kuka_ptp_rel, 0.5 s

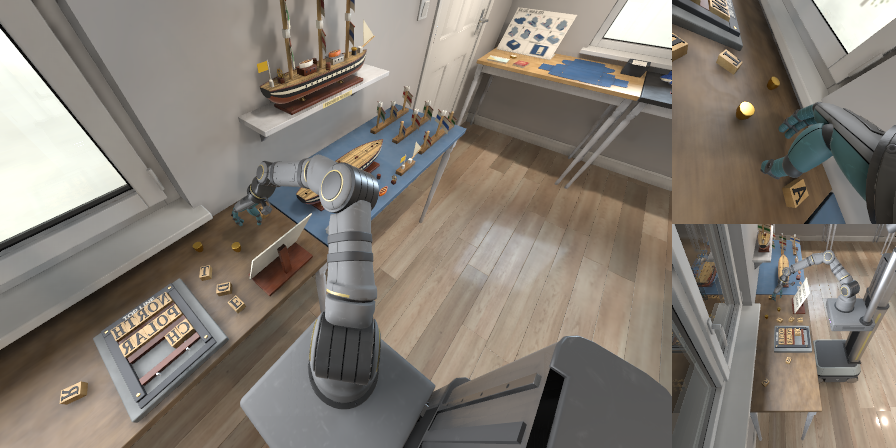R joints 57 55 48 83 -6 39 -64, 562 -117 69, -1 1 -100, 77 63 -1, 47, tips 13 10 105, 18 69 105, 4 69 105. Torso joints 488. Base. Head -48 50. Camera -9 100 697, 43 -48 -76, -75 -67 0

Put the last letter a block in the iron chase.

PTP_REL {A1 -13.57, A2 -0.38, A3 -18.96, A4 -8.09, A5 1.37, A6 -9.91, A7 27.09}
GRIP(46.8)
